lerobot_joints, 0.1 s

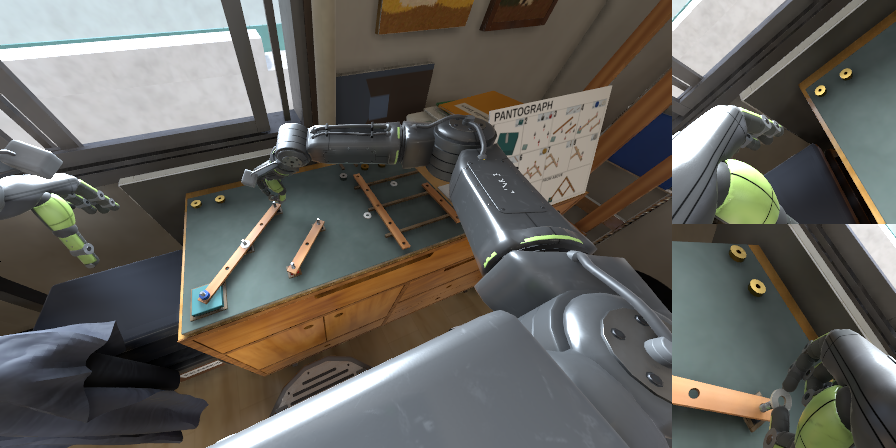R joints 88 27 -94 90 64 -55 42, 568 -28 61, 0 0 -100, 87 50 0, 7, tips 18 31 107, 18 62 108, 6 45 64, -10 42 58, -22 41 52. L joints 69 58 -40 125 66 -102 52, 440 251 206, 0 0 -100, -100 0 0, 96, tips 15 12 123, 21 -106 124, 4 -106 125, -13 -107 122, -28 -104 102. Torso joints 354. Base. Head -21 51. Camera 93 -26 497, 58 -23 -78, -36 -93 0
{"right_j1.pos": 87.9, "right_j2.pos": 26.9, "right_j3.pos": -93.5, "right_j4.pos": 89.7, "right_j5.pos": 64.4, "right_j6.pos": -55.4, "right_j7.pos": 41.5, "right_grip.pos": 8, "right_thumb_x.pos": 17.7, "right_thumb_y.pos": 30.9, "right_thumb_z.pos": 106.7, "right_index_x.pos": 18.0, "right_index_y.pos": 61.8, "right_index_z.pos": 107.7, "right_middle_x.pos": 6.4, "right_middle_y.pos": 44.8, "right_middle_z.pos": 64.4, "right_ring_x.pos": -9.8, "right_ring_y.pos": 41.6, "right_ring_z.pos": 57.6, "right_little_x.pos": -21.7, "right_little_y.pos": 41.3, "right_little_z.pos": 52.5, "left_j1.pos": 69.4, "left_j2.pos": 58.0, "left_j3.pos": -40.4, "left_j4.pos": 125.2, "left_j5.pos": 66.1, "left_j6.pos": -102.2, "left_j7.pos": 52.0, "left_grip.pos": 100, "left_thumb_x.pos": 15.0, "left_thumb_y.pos": 12.0, "left_thumb_z.pos": 123.1, "left_index_x.pos": 21.1, "left_index_y.pos": -105.6, "left_index_z.pos": 124.2, "left_middle_x.pos": 4.0, "left_middle_y.pos": -106.2, "left_middle_z.pos": 125.3, "left_ring_x.pos": -12.6, "left_ring_y.pos": -106.9, "left_ring_z.pos": 121.5, "left_little_x.pos": -28.1, "left_little_y.pos": -104.4, "left_little_z.pos": 102.2, "t1.pos": 354.5, "forward.pos": 0.0, "left.pos": 0.0, "turn_left.pos": 0.0, "pan.pos": -21.3, "tilt.pos": 51.0}

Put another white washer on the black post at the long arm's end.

{"right_j1.pos": 86.4, "right_j2.pos": 26.9, "right_j3.pos": -94.0, "right_j4.pos": 89.6, "right_j5.pos": 62.7, "right_j6.pos": -54.3, "right_j7.pos": 42.2, "right_grip.pos": 0, "right_thumb_x.pos": 17.6, "right_thumb_y.pos": 33.3, "right_thumb_z.pos": 104.7, "right_index_x.pos": 18.1, "right_index_y.pos": 57.3, "right_index_z.pos": 105.7, "right_middle_x.pos": 6.4, "right_middle_y.pos": 44.9, "right_middle_z.pos": 64.4, "right_ring_x.pos": -9.9, "right_ring_y.pos": 41.1, "right_ring_z.pos": 57.8, "right_little_x.pos": -21.0, "right_little_y.pos": 40.5, "right_little_z.pos": 53.2, "left_j1.pos": 69.4, "left_j2.pos": 58.0, "left_j3.pos": -40.4, "left_j4.pos": 125.2, "left_j5.pos": 66.1, "left_j6.pos": -102.2, "left_j7.pos": 52.0, "left_grip.pos": 100, "left_thumb_x.pos": 15.0, "left_thumb_y.pos": 12.0, "left_thumb_z.pos": 123.1, "left_index_x.pos": 21.1, "left_index_y.pos": -105.6, "left_index_z.pos": 124.2, "left_middle_x.pos": 4.0, "left_middle_y.pos": -106.2, "left_middle_z.pos": 125.3, "left_ring_x.pos": -12.6, "left_ring_y.pos": -106.9, "left_ring_z.pos": 121.5, "left_little_x.pos": -28.1, "left_little_y.pos": -104.4, "left_little_z.pos": 102.2, "t1.pos": 354.4, "forward.pos": 0.0, "left.pos": 0.0, "turn_left.pos": 0.0, "pan.pos": -21.2, "tilt.pos": 51.0}
